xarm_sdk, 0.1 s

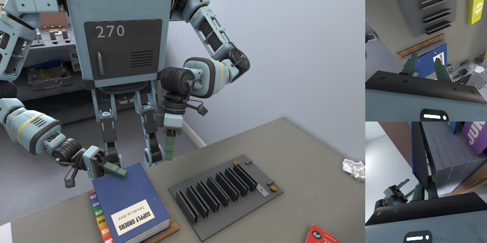R 448 -114 815, 70 71 -4, -6 -1 -100, 9. L 487 19 905, 32 -22 -92, 86 -34 38, 45. Base. Camera 930 -165 1385, -71 35 -61, 40 91 7
right.set_servo_cartesian([447.6, -113.7, 814.9, -92.6, 2.1, -44.9])
right.set_gripper_position(72)
left.set_servo_cartesian([486.9, 18.5, 905.1, 157.4, 4.5, 66.6])
left.set_gripper_position(348)
base.move(0.0, 0.0, 0.0)

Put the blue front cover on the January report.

right.set_servo_cartesian([433.2, -127.7, 814.9, -92.4, 2.0, -44.9])
right.set_gripper_position(74)
left.set_servo_cartesian([497.9, 69.7, 899.4, 161.4, 7.1, 86.0])
left.set_gripper_position(242)
base.move(-0.1, 0.0, 0.0)
